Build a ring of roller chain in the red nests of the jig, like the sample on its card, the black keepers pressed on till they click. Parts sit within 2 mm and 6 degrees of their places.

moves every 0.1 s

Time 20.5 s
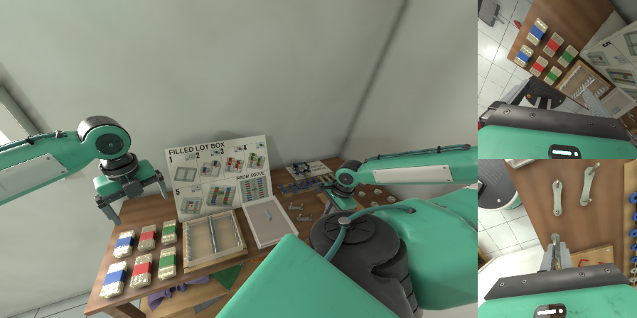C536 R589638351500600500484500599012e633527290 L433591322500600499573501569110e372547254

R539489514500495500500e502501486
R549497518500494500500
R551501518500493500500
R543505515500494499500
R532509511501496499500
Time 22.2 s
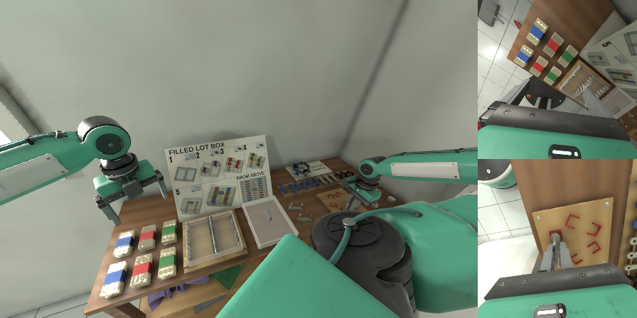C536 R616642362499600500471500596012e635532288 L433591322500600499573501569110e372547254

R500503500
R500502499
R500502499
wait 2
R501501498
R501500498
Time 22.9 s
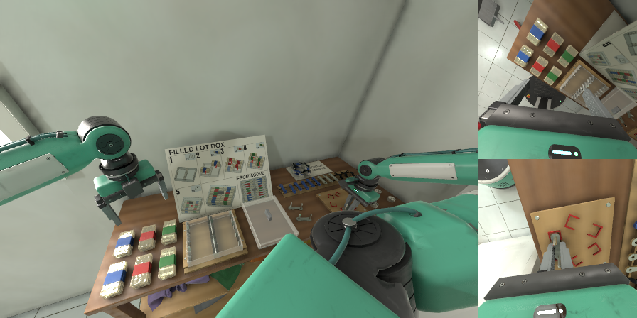C536 R617643362499600500471500596012e635532289 L433591322500600499573501569110e372547254

R502500498
hold
R501501498
hold
hold
hold
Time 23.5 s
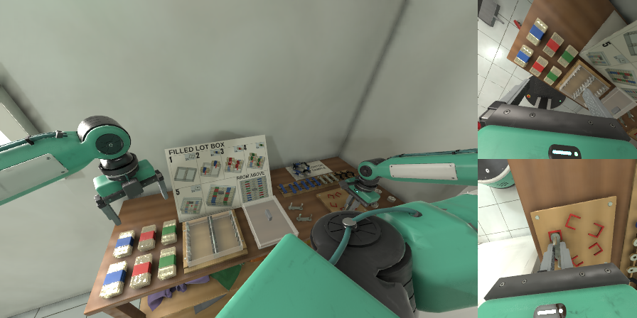C536 R617644362499600500471500596012e635532289 L433591322500600499573501569110e372547254

R500499499499500500511
hold
R500500499500500500500
hold
hold
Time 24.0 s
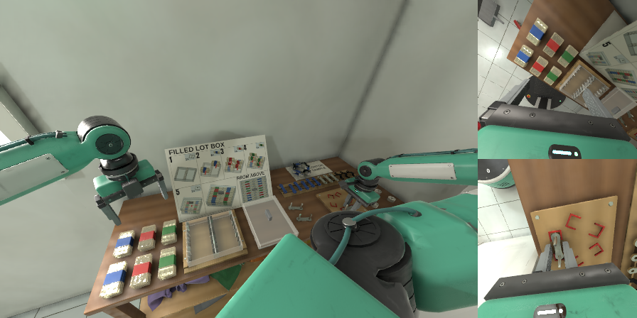C536 R617644362499600499471501596023e635532290 L433591322500600499573501569110e372547254

hold
R500491499
R500482499e500497492
R500472498e500495486
R497469499500501500505
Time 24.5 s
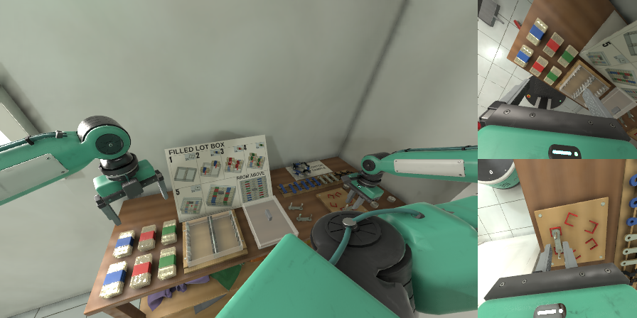C536 R617636362499600499471500596023e635531286 L433591322500600499573501569110e372547254

R488477499500503500500
R475490500500505500500
R457498502500509500500
R443499503500512500500
R435499503500514500500
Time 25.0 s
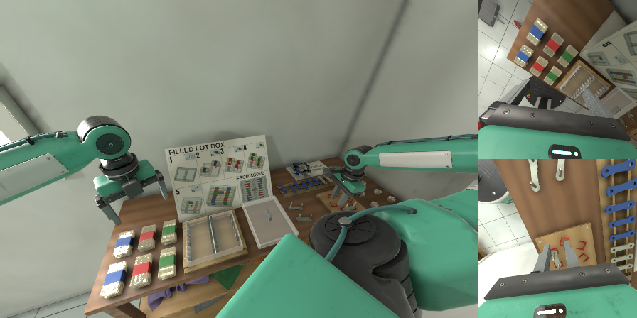C536 R597632363500600499486501599028e633527291 L433591322500600499573501569110e372547254

R433499502500514500500e495508538
R434499502500514500500e495514540
R438500502500514500500
R448503502500512500500
R460506501500509500500
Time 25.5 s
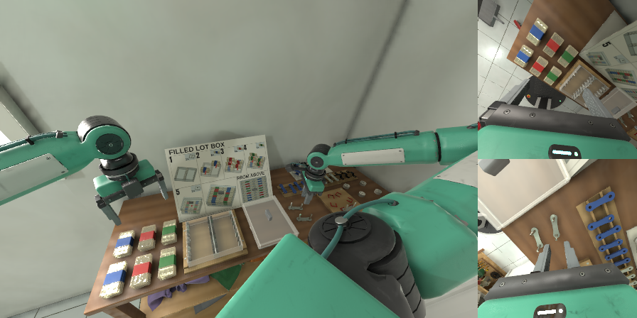C536 R566633365500600499509501600028e630533311 L433591322500600499573501569110e372547254

R475508500500505501500
R488509499
R497506499500501500500
R500503499
R500500499
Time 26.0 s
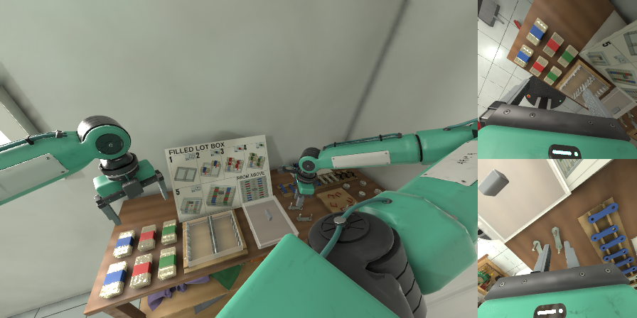C536 R561637365500600499513501599028e628537318 L433591322500600499573501569110e372547254

hold
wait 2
R500502499500499501500
R500507499500498501500
R500512499500498500500
R500516498
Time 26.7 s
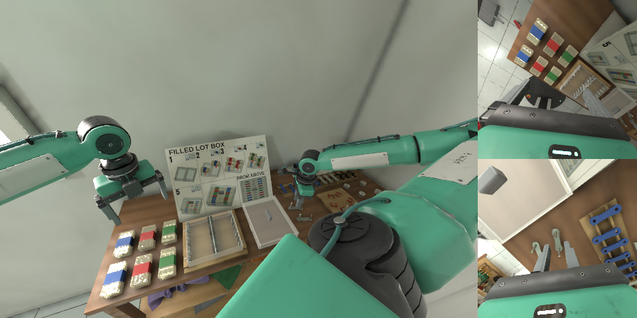C536 R561640365499600498511502599028e628538319 L433591322500600499573501569110e372547254

R500517498
R500515499
R500511499
R499507499
R500502499
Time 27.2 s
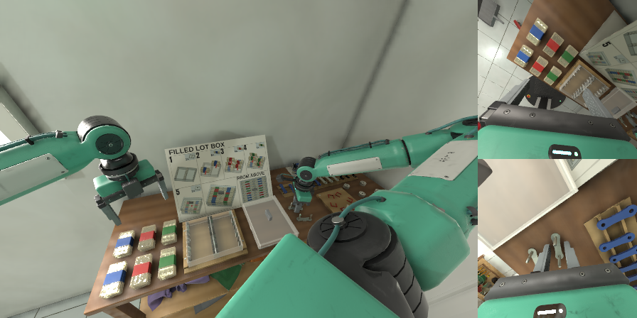C536 R561647365500600498511502599028e626540323 L433591322500600499573501569110e372547254

hold
R500499499501500500472
R500499499
hold
hold
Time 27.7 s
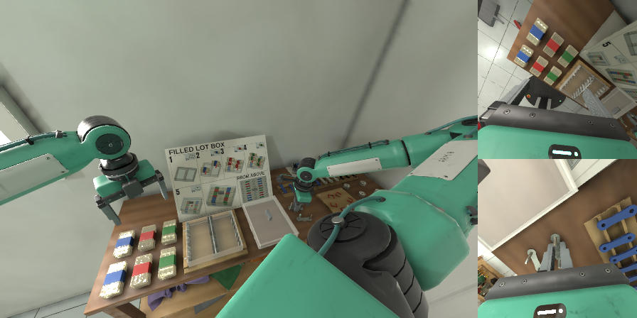C536 R561647365500600499511501599012e626540323 L433591322500600499573501569110e372547254

hold
hold
R500491498
R500481498e504498491
R500467499e507495484
R503460499500501500500
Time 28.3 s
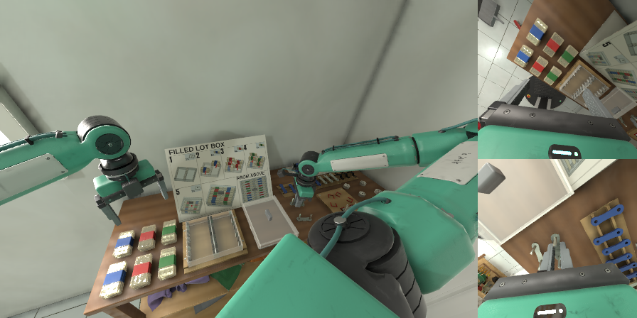C536 R561638365500600499511501599012e628538319 L433591322500600499573501569110e372547254

R515468502500504500500
R529483506500509500500
R547494510500515500500
R561498512500519500500e506488472
R567499514500521500500e506493474
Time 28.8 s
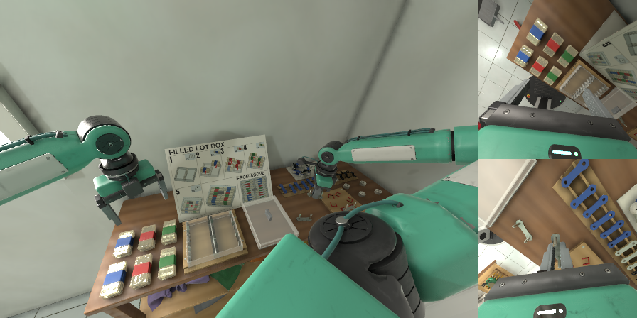C536 R583632370499600499534501594012e631531305 L433591322500600499573501569110e372547254

R568499514500521500500e504496481
R567500514500521499500e503498487
R564503513500520499500
R555511511500518499500
R543519509501514499500
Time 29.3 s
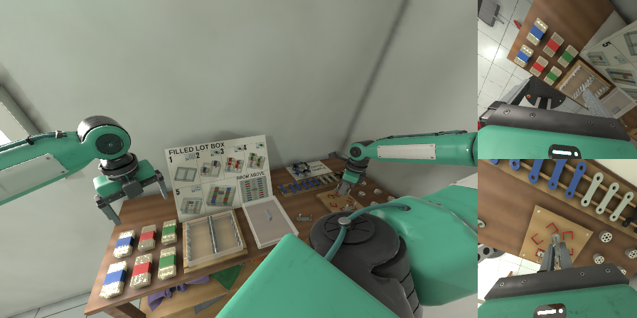C536 R615635377499600499564501577012e632531299 L433591322500600499573501569110e372547254

R527520505501508499500
R514517502500504500500
R504510500500502500500
R500505499
hold
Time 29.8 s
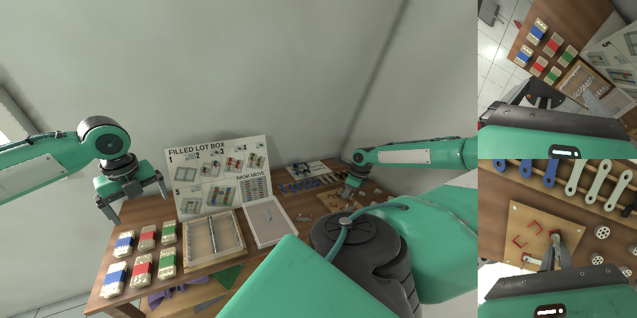C536 R620642378499600499569501573012e633534302 L433591322500600499573501569110e372547254

hold
hold
R500501499
R499502499
R499503499501500499500
R500502499
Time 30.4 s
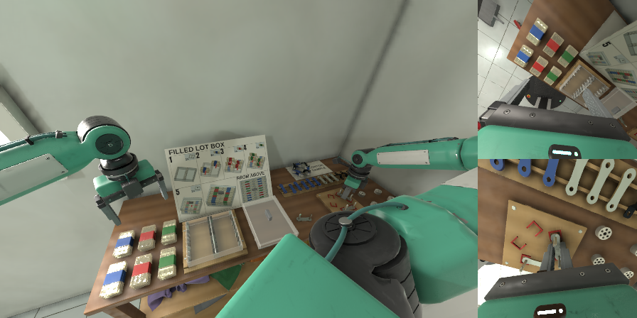C536 R620644378500600500569500573012e633534302 L433591322500600499573501569110e372547254

R500502499
R500502499
hold
hold
R500500499500500500511
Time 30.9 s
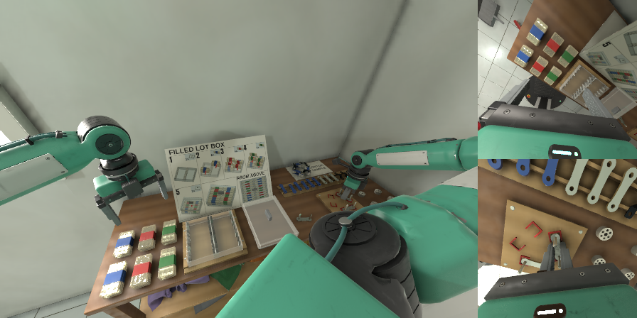C536 R620644378500600500569500573014e633534303 L433591322500600499573501569110e372547254

hold
hold
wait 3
R500491498
R500482498
R500471498
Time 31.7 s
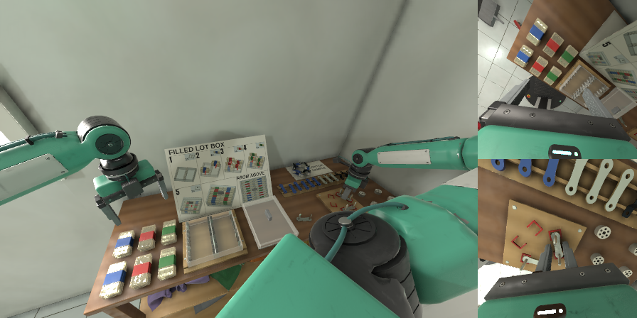C536 R620641378500600500569500573023e633533301 L433591322500600499573501569110e372547254

R497467497500499500505
R487476493500495500500
R474490486500490500500
R457498478500484500500e500497494
R445499472500479501500
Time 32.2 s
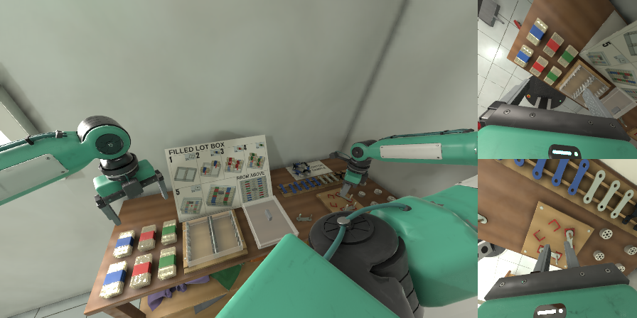C536 R610632373501600500558500581028e632528296 L433591322500600499573501569110e372547254

R438499469500476501500
R437499468500476500500
R437499468499476500500e499501511
R440500469499477501500
R449502474500480501500
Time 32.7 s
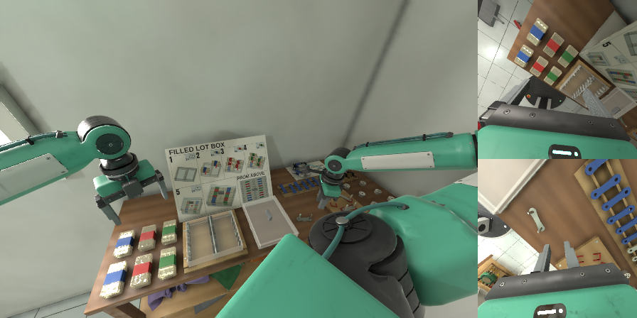C536 R578632357500600499519501598028e632528299 L433591322500600499573501569110e372547254

R460506479500484501500
R474508487500490501500
R486509492500495501500
R495507496
R499504498
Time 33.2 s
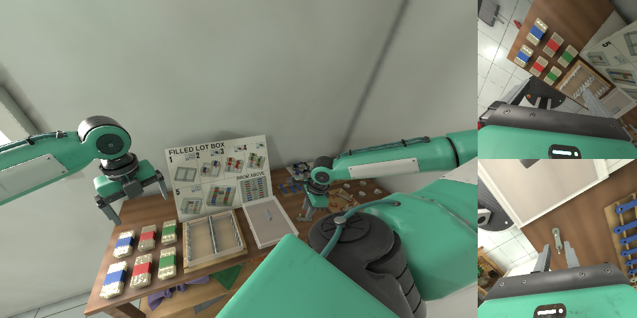C536 R565637351499600499502501600028e630530307 L433591322500600499573501569110e372547254

hold
hold
hold
R501502499
R501507499500499500500
R501512499
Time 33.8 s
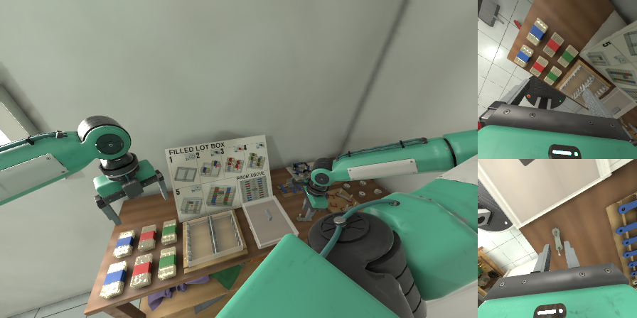C536 R566638351499600499502501600028e630531308 L433591322500600499573501569110e372547254

R501516499e499510511
R500517499
R500515499
R500511498
R500507498
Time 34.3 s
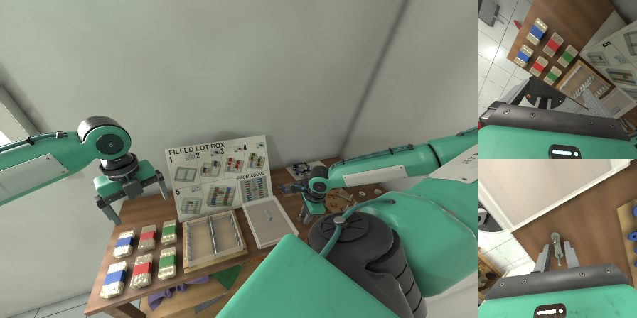C536 R566647351499600499501501600028e629534313 L433591322500600499573501569110e372547254

hold
R500500499
hold
R500499499500500500472
hold
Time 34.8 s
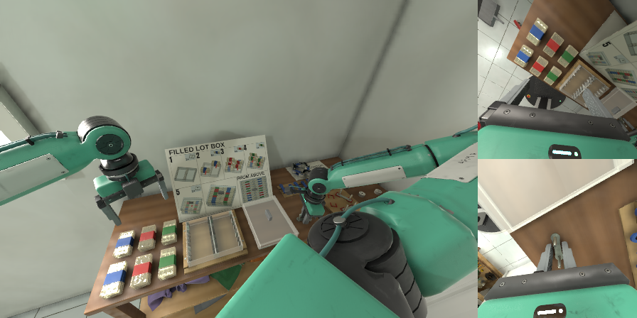C536 R566648351499600499501501600012e629535314 L433591322500600499573501569110e372547254

hold
hold
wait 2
R500493499
R501484499
R503470500500503499500
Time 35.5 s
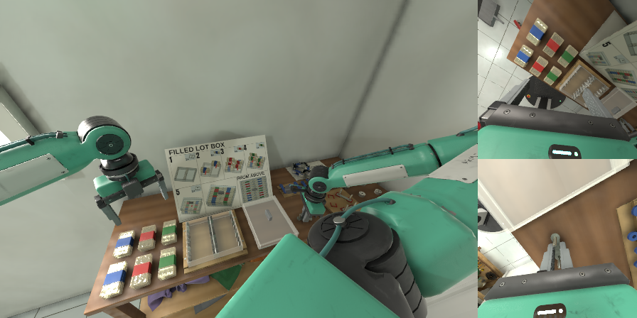C536 R566645351499600499501501600012e629533312 L433591322500600499573501569110e372547254

R507461502500509499500e505488474
R515467508500521500500e505491474
R524480513500532500500e504495480
R530491517500540500500
R533497518500543500500
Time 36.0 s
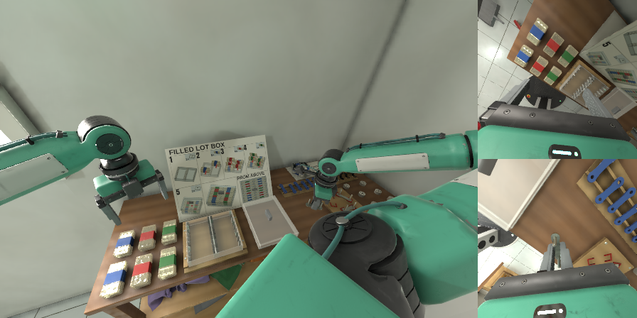C536 R575632357500600499543501590012e631528300 L433591322500600499573501569110e372547254

R534499518500544499500
R533499517500544499500
R532499517501544499500e501500497
R533499518501544499500
R532500517501542500500
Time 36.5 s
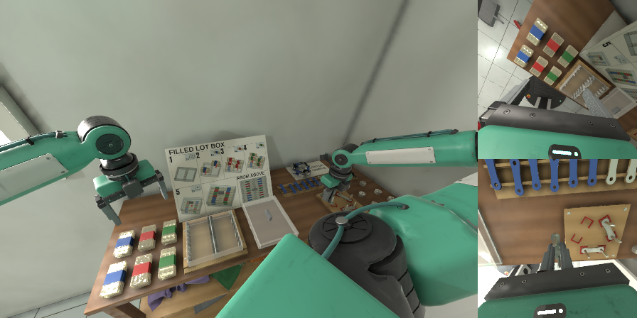C536 R593632366500600499595500531012e631527298 L433591322500600499573501569110e372547254

R530503516500540500500
R524512513500533499500
R518520510500525499500
R511521505501514500500
R506516502501507500500
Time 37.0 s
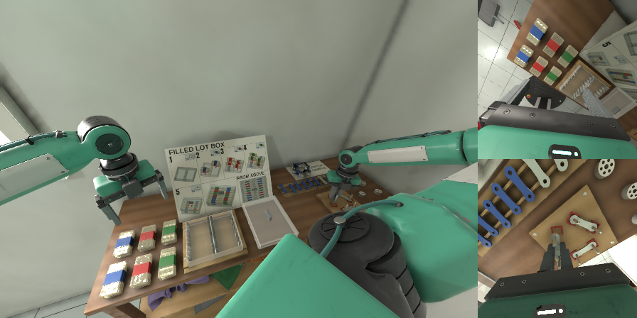C536 R604639373500600499598500479012e631528303 L433591322500600499573501569110e372547254

R502509500
R500503499
hold
hold
R500499499
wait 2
R500500498
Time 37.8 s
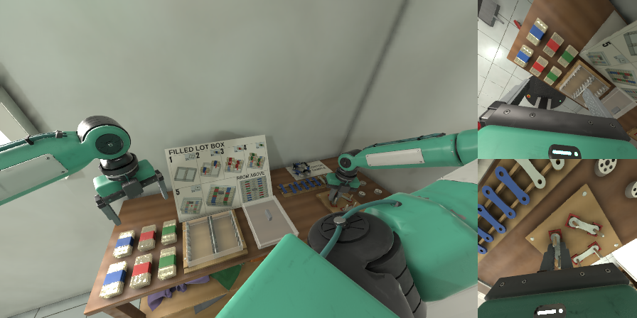C536 R605642373500600499597499477012e630529304 L433591322500600499573501569110e372547254

R500501498
R500502498
R500502499
R500502499
R500502499
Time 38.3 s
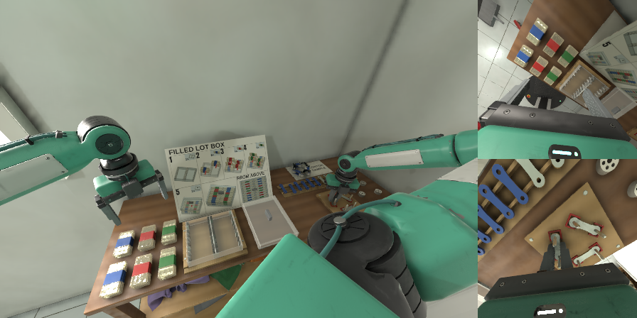C536 R605644373500600499597499477012e630530305 L433591322500600499573501569110e372547254

hold
hold
R500500499501500501500
hold
R500500500
